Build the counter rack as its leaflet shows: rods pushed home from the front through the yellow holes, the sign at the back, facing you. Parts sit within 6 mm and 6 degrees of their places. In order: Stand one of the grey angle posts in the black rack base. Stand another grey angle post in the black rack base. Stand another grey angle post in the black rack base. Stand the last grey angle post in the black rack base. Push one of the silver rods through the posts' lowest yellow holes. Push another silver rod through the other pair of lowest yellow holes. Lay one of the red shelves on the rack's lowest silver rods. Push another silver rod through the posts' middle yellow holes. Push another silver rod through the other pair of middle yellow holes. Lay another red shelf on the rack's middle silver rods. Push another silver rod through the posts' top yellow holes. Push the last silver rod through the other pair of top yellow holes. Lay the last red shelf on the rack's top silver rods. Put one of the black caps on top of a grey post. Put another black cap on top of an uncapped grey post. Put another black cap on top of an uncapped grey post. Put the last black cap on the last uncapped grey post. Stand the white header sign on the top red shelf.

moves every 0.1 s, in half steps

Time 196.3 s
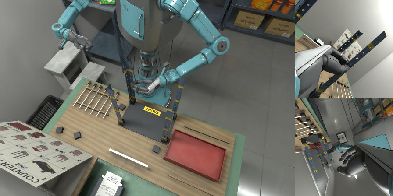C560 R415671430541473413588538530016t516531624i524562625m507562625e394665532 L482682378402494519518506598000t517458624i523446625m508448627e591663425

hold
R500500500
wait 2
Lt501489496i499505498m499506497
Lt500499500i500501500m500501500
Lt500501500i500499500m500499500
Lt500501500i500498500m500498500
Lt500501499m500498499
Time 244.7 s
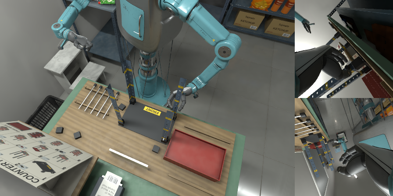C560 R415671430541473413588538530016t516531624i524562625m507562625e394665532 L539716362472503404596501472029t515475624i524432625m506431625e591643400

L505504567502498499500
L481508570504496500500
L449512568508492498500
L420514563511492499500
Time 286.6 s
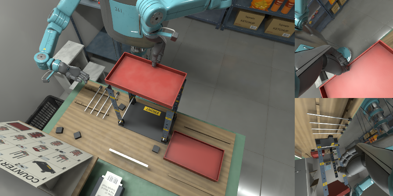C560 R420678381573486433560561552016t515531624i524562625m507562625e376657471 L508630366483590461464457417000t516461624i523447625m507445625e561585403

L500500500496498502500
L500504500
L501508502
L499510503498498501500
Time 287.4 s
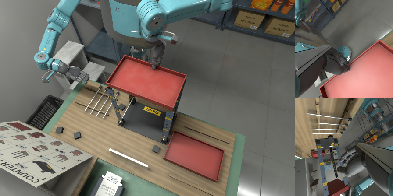C560 R420678381573486433560561552016t515531624i524562625m507562625e376657471 L508634366483590460466456417000t516461624i523447625m507445625e563586403

L500508500
L500504500
L498502501
L499506503
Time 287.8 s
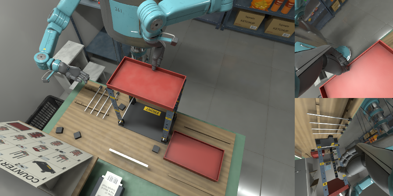C560 R420678381573486433560561552016t515531624i524562625m507562625e376657471 L508636366483590459467456417000t516461624i523447625m507445625e563587403

L501508502
L500510500
L500510500
L500508500
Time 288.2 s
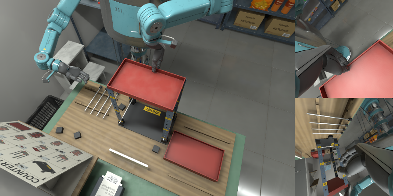C560 R420678381573486433560561552016t515531624i524562625m507562625e376657471 L508639366483590459467456417000t516461624i523447625m507445625e563588403

L501508502
L501508502
L500510500
L500510500
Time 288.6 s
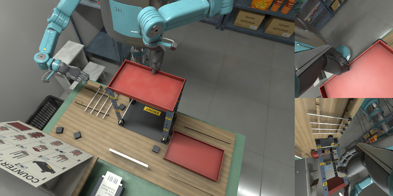C560 R420678381573486433560562552016t515531624i524562625m507562625e376657471 L508641366483590459467456417000t516461624i523447625m507445625e564589402

L498506501
hold
L501498502
L501498502
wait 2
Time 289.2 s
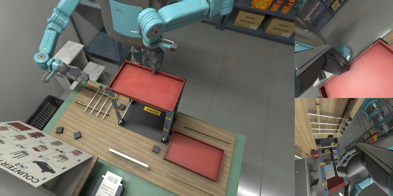C560 R420678381573486433560562552016t515531624i524562625m507562625e376657471 L508642366483590459467456417000t516461624i523447625m507445625e564590402

L500506500
L500518500
L500538500
L501556502
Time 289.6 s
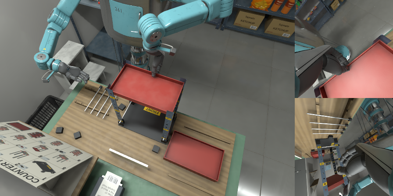C560 R420678381573486433560562552016t515531624i524562625m507562625e376657471 L508648366483590459467455417000t516460624i523447625m507445625e564591402

L501572502e500524491
L501580502e495524489
L500582500498500501500
L501584502
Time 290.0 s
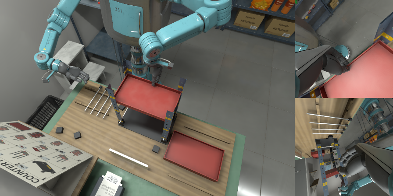C560 R420678381573486433560562552016t515531624i524562625m507562625e376657471 L508666366484590459467456417000t516460624i523447625m507445625e564597400

L501584502
L501584502498500501500
L500582500
L500582500
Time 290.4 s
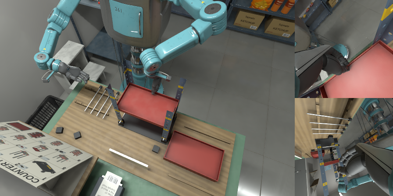C560 R420678381573486433560562552016t515531624i524562625m507562625e376657471 L508684366484590459467456416000t516461624i523447625m507445625e562605397

L501582502e478532487
L501584502499500498500
L500578500
L500572500
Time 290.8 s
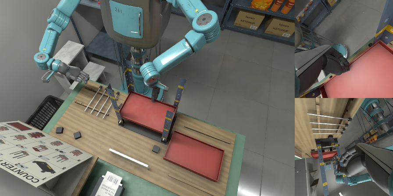C560 R420678381573486433560561552016t515531624i524562625m507562625e376658471 L508702366485590460466457416000t516461624i523447625m507445625e558613395

L501556502
L501540502
L500524500
L500514500
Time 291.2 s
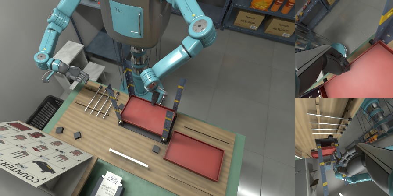C560 R420678381573486433560562552016t515531624i524562625m507562625e376657471 L508710366485590460466457416000t516461624i523447625m507445625e555618394

L501504502
L501500502
hold
hold
L500500500500500500500t502487496i499506498m499505498
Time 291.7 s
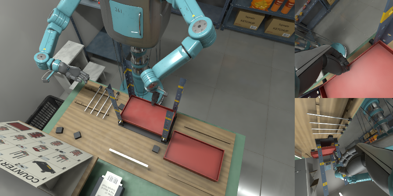C560 R420678381573486433560561552016t515531624i524562625m507562625e376657471 L508711366485590460466457416000t516460624i523447625m507445625e555618394

Lt499500500i500501500m500501500
Lt500501500i500499500m500499500
Lt500501500i500498500m500498500
Lt500501500i500498500m500497500
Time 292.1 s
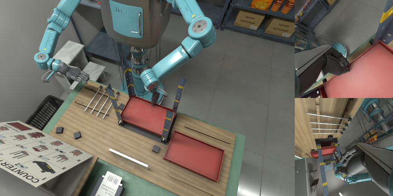C560 R420678381573486433560562552016t515531624i524562625m507562625e376657471 L508711366485590460466457416004t515463625i523444626m507443625e555619394

L500500500t500502500i500497500m500497500
Lt500508499i500490500m500492500
Lt500509500m500492500
L500500500t500507500
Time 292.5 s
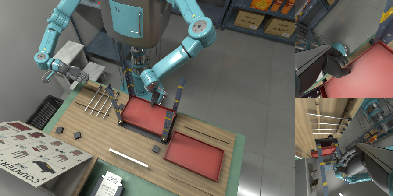C560 R420678381573486433560562552016t515531624i524562625m507562625e376657471 L508711366485590460466457416020t515470625i523435626m507435625e555618394

Lt500503500
hold
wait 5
L500494500
L500486500
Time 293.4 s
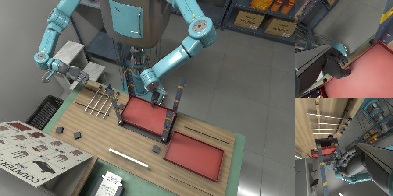C560 R420678381573486433560562552016t515531624i524562625m507562625e376657471 L508710366485590460466457416023t515472624i523434626m507434625e555618394

L499470498
L499452498
L494444501502500504500
L484450508505500511500
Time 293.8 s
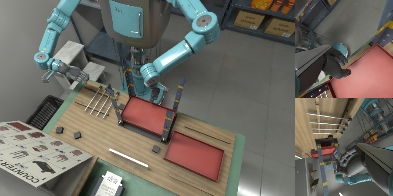C560 R420678381573486433560562552016t515531624i524562625m507562625e376657471 L507702366484590460467457416023t515472624i523434626m507434625e558614395

L475466517509498518500
L470482524513498525500
L469496531515498530500
L468506534515496535500
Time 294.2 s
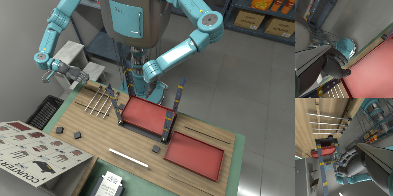C560 R420678381573486433560561552016t515531624i524562625m507562625e376657471 L500697372466589468477459412023t515472625i523434626m507434625e563615396

L470514538515494535500e529520512
L474520538515492535500
L476522537515492535500
L479526538515492535500
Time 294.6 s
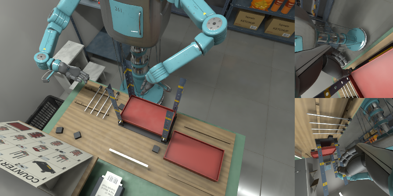C560 R420678381573486433560561552016t515531624i524562625m507562625e377657471 L493701381446581475491465407023t515472625i523434626m507434625e569620399

L478526536515490535500
L479528538515488535500
L477528538513486536500
L472528538511484535500
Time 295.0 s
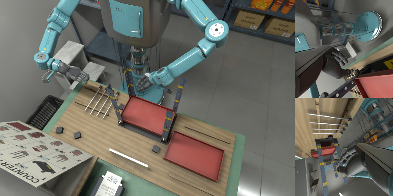C560 R420678381573486433560562552016t515531624i524562625m507562625e377657471 L487706388430567476508475404023t515472625i523434626m507434625e574629403

L466528535510484533500
L461528533508482534500
L454528534507478532500
L450528534506476530500
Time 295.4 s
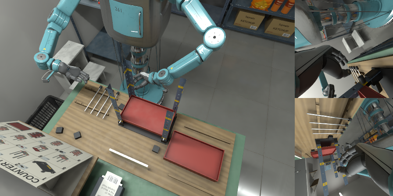C560 R420678381573486433560562552016t515531624i524562625m507562625e377657471 L478712395420551469527484405023t515472625i523434626m507434625e576640408

L444528530505474529500
L439528530506472526500
L433526531505470524500
L428522531504466521500
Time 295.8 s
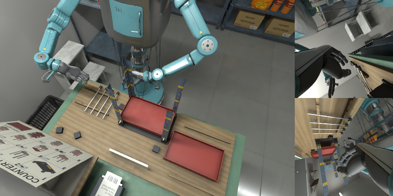C560 R420678381573486433560562552016t515531624i524562625m507562625e377657471 L465717400420538453548494413023t515472625i523434626m507434625e573655415

L425518533504464516500
L423512534504464513500
L422506532504462509500
L424502531504462504500
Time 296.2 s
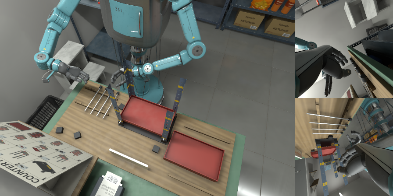C560 R420678381573486433560562552016t515531624i524562625m507562625e377657471 L450719406433534435570502429023t515472625i523434626m507434625e566673428

L426498531505462502500
L428494530507462496500
L433492527510464493500
L441492521509466491500
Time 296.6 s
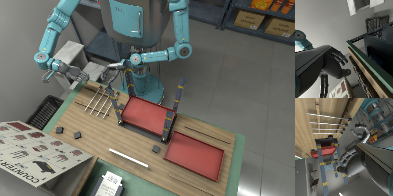C560 R420678381573486433560562552016t515531624i524562625m507562625e377657471 L436719411453540421586502450023t515472625i523434626m507434625e552685441

L454498516509472491500
L470508513507482492500
L483516506506490495500
L493522504
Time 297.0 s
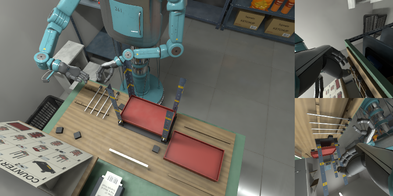C560 R420678381573486433560562552016t515531624i524562625m507562625e377657471 L431721413465546419592500461023t515472625i523434626m507434625e541689448

L498518501
hold
hold
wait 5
L497504495
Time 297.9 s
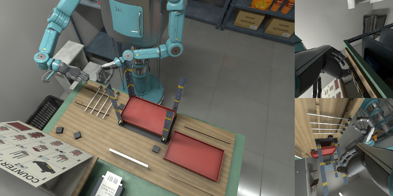C560 R420678381573486433560562552016t515531624i524562625m507562625e377657471 L431723413465546419592500461023t515472625i523434626m507434625e540689449

L493508486
L489514474
L487518469500498500500
L489516474
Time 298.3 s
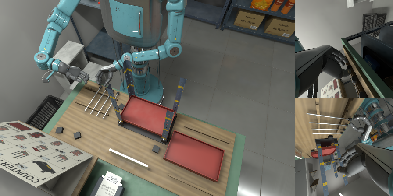C560 R420678381573486433560562552016t515531624i524562625m507562625e377657471 L429726408465546418592500461023t515472625i523434626m507434625e537689448

L493510481
hold
L498502496
hold
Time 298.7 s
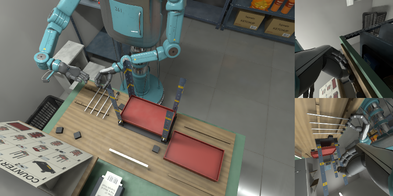C560 R420678381573486433560562552016t515531624i524562625m507562625e377657471 L428727406466546418592500461023t515472625i523434626m507434625e536689447

hold
hold
Lt500494500i500506500m500505500
hold
Lt500494500i500506500m500506500
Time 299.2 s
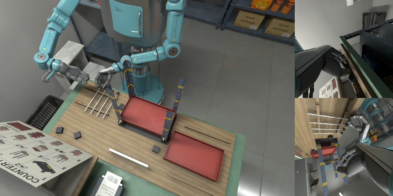C560 R420678381573486433560562552016t515531624i524562625m507562625e377657471 L428727406466546418592500461014t515467625i523439626m507438626e536689447

Lt500495500i500506500m500506500
Lt500497500i500506500m500506500
Lt500498499i500502499m500502499
Lt501489496i499505498m499504497
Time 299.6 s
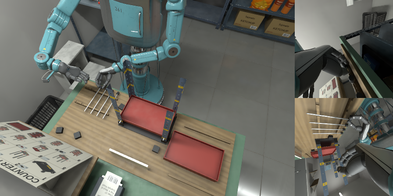C560 R420678381573486433560562552016t515531624i524562625m507562625e377657471 L428727406466546418592500461010t515467625i524443626m507441626e536689447

Lt502479492i498508496m499508495
Lt503474489i498511495m499511494
Lt502476490i498511495
Lm499511495
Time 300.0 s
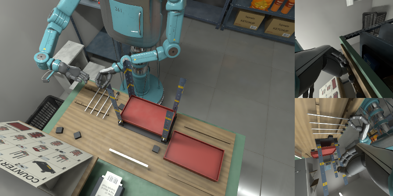C560 R420678381573486433560562552016t515531624i524562625m507562625e377657471 L428727406466546418592500461007t516464624i524443625m506441625e536689447

hold
hold
Lt504477491
hold
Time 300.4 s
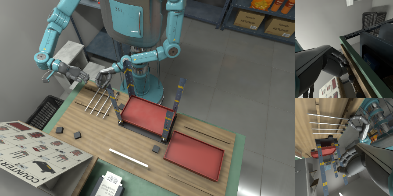C560 R420678381573486433560562552016t515531624i524562625m507562625e377657471 L428727406466546418592500461006t516464624i524444625m505441625e536689447

hold
Lt502477491
hold
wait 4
L500496500496500502500
